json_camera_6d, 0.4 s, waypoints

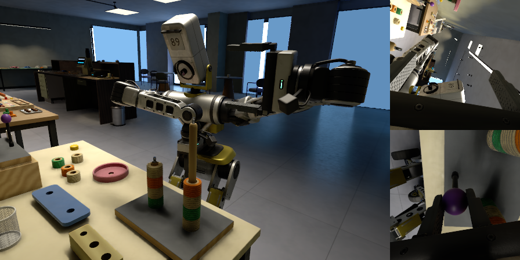R -16 147 839, -2 96 28, -42 25 -87, 33. L 81 -112 511, -86 -18 48, -3 -92 -40, 110. Base. Camera 533, 2 -96 -28
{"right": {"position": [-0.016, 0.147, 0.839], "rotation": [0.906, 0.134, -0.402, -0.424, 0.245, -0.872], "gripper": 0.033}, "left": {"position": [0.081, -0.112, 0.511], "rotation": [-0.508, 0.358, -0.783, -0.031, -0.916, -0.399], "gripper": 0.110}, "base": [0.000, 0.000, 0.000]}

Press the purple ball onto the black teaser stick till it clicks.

{"right": {"position": [-0.017, 0.146, 0.839], "rotation": [0.906, 0.135, -0.401, -0.423, 0.248, -0.872], "gripper": 0.048}, "left": {"position": [0.080, -0.112, 0.511], "rotation": [-0.508, 0.359, -0.783, -0.031, -0.916, -0.399], "gripper": 0.110}, "base": [0.000, 0.000, 0.000]}
